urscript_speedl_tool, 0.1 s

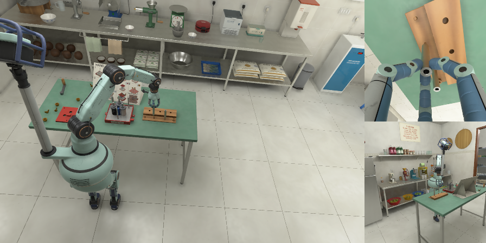R -84 1281 1349, 0 100 0, 77 0 64, 12, tips 0 -13 146, 13 8 146, -12 7 146. Base. Camera 1437, 8 73 68, 99 -11 0

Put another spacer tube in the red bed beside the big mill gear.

speedl(in_tool([0.159, -0.090, -0.125, -0.01, 0.00, -0.12]), a=5)
rq_move(255)
set_thumb([0.000, 0.000, 0.000])
set_index([0.000, 0.000, 0.000])
set_middle([0.000, 0.000, 0.000])
set_base([0.000, 0.000, 0.00])
